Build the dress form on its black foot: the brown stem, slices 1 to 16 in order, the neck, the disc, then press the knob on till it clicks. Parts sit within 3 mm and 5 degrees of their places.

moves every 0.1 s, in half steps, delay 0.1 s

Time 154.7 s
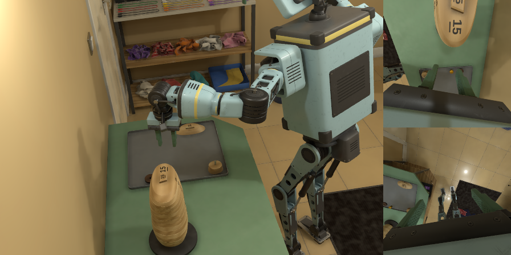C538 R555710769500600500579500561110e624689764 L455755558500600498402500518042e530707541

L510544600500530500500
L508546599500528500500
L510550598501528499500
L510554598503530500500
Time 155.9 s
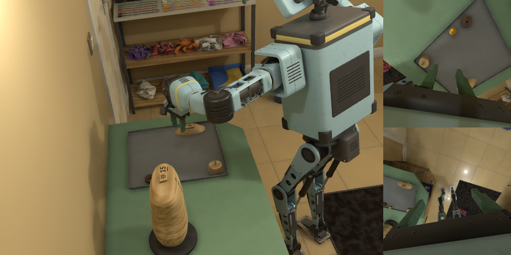C538 R555709769500600500579500561110e624688764 L460788621500600499433500574042e501716558

L508556593501530501500
L508556593501528501500
L510558592500528500500
L510560595500530500500
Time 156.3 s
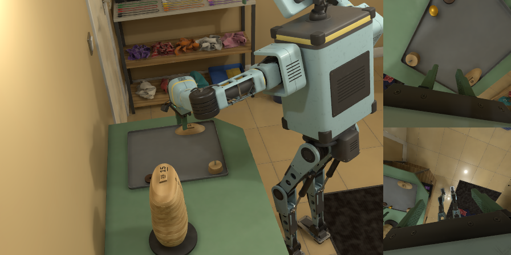C538 R555710769500600500579500561110e624689764 L462800641499600499451500587042e489722573

L508560593500530500500
L510558592501528501500
L510556592501526501500
L508558591500524500500
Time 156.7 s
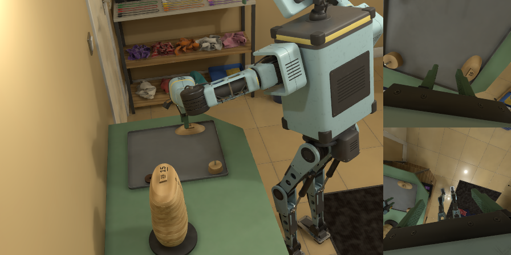C538 R555710769500600500579500561110e624689764 L464813661499600499471501596042e481731592

L508560591500520500500e488538593
L508564588501516501500
L507568583501510501500
L505566565
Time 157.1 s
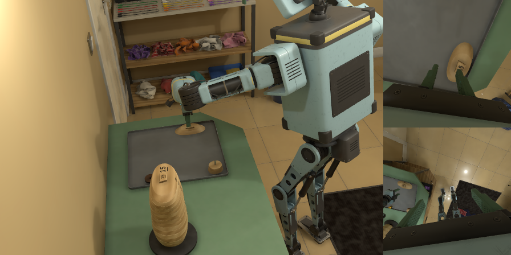C538 R555710769500600500579500561110e624689764 L465827681500600499486501599042e479740612

L503558534
L500542511
hold
L500504500
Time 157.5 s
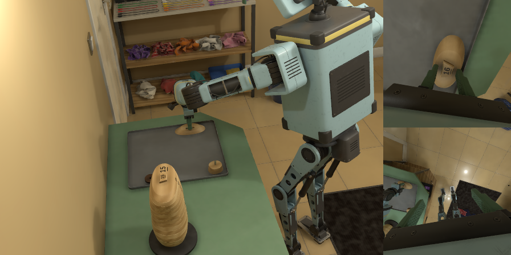C538 R555710769500600500579500561110e624689764 L466839690499600499488501599042e481748623

hold
hold
L500500500500500500460
L500500500500500500460
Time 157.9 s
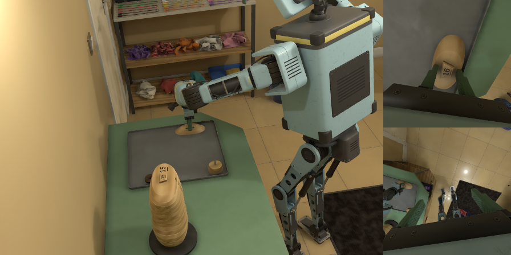C538 R555710769500600500579500561110e624689764 L466840690499600499488501599042e481748623

L500500500500500500463
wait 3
L500498500
L500496500
L499486496
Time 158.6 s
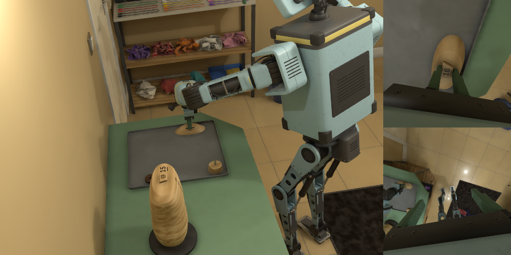C538 R555710769500600500579500561110e624689764 L466839690499600499488501599025e481748623

L499468490
L497448472500504500500
L494436446500506500500e487454436
L493432425500512500500
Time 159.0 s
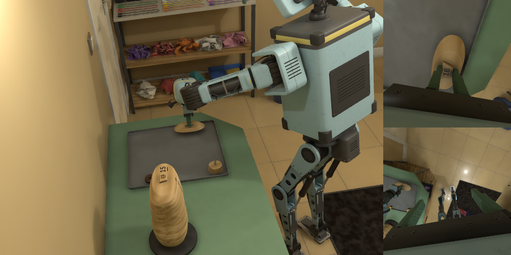C538 R555710769500600500579500561110e624689764 L466831686499600499489500599025e480745619

L492434415500518497500
L493440411499522499500
L492442409499526499500
L492442407499530499500
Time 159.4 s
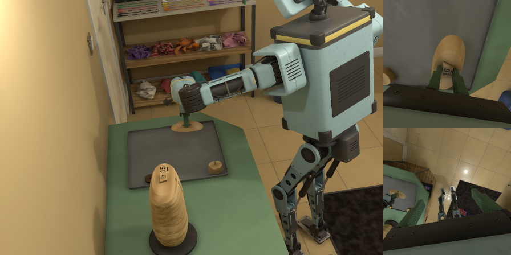C538 R555710769500600499579500561110e624689764 L464818667499600500503500600025e479735600

L490442405500532500500
L490444408500532500500
L490444408499530499500
L490444408499530499500
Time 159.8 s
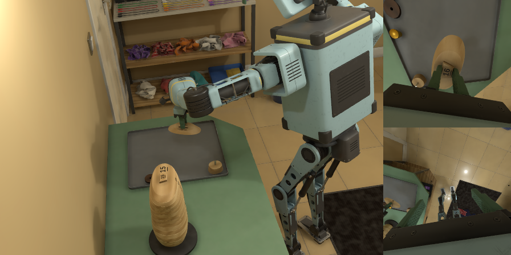C538 R555710769500600500579500561110e624689764 L462805647499600500526500596025e485726580

L492444407500532500500
L492444407500532500500
L492442407500532500500e557476435
L492444409499530499500
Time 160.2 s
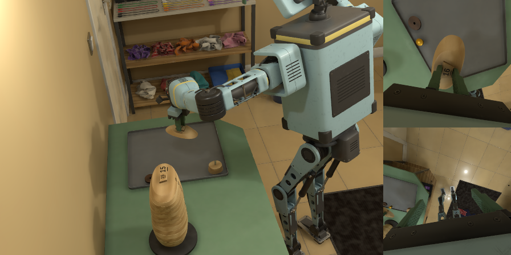C538 R555710769500600500579500561110e624689764 L461793627499600500548500588025e496718564

L490444408499530499500
L490444405500532500500
L490444405500532500500
L490444408499532501500
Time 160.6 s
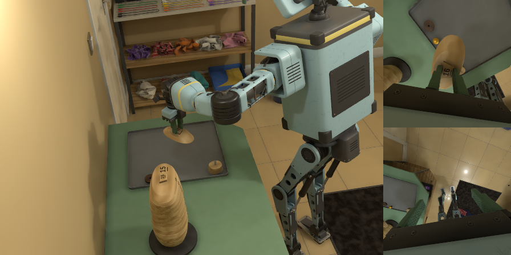C538 R555710769500600500579500561110e624689764 L459781607500600500567500575025e509714552

L490442408497532500500e551494469
L492444409499530499500
L490444405500532500500
L490444408500532500500
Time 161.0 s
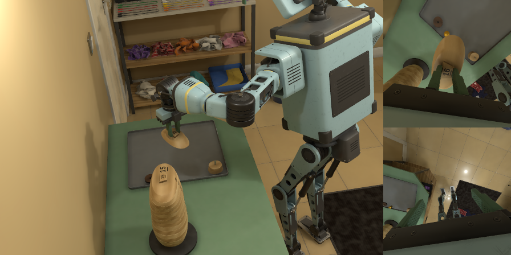C538 R555710769500600499579500561110e624689764 L457768587500600500582500557025e520712545

L492446407499530501500
L490448405499530501500
L489452404499532499500e520498492
L489458401499532499500
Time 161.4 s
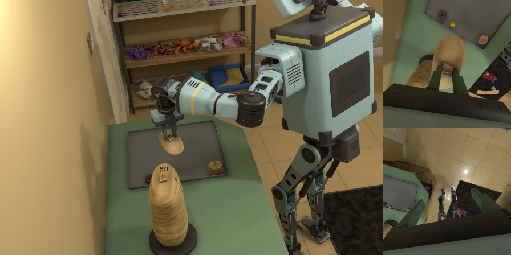C538 R555710769500600500579500561110e624689764 L456756567500600500593500537025e528709542

L490464400499532501500
L490472397499530501500
L490480394499526501500
L489490392499520501500
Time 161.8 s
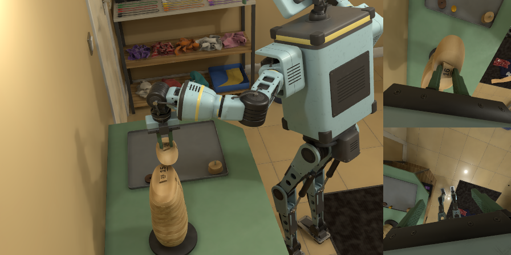C538 R555710769500600500579500561110e624689764 L454749545500600500599500515025e530708541

L488502391499514499500
L490516408499508499500
L493528431
L494526458
